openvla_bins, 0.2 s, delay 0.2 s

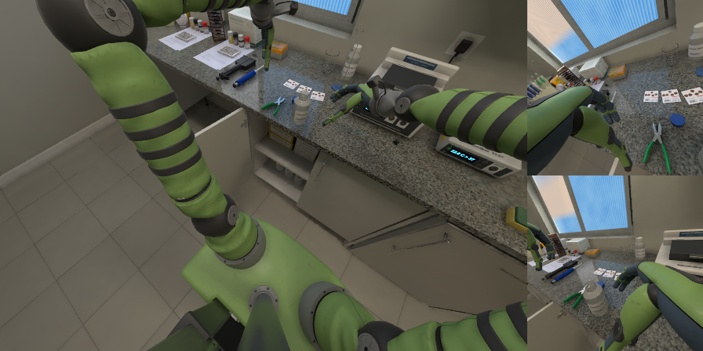R 229 -225 599, -59 12 80, 38 -83 41, 108, tips 15 -20 143, 23 102 144, 6 103 144. L 11 -431 656, 0 50 87, 0 87 -50, 63, tips 15 0 146, 23 -77 144, 6 -79 144. Camera 1470, 0 -50 -87

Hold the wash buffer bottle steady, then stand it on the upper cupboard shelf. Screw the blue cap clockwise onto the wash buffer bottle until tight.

124 127 142 140 128 156 233 128 128 128 128 128 128 128 128 128 155 129 145 130 116 108 142 128 135 127 129 123 129 128 125 129
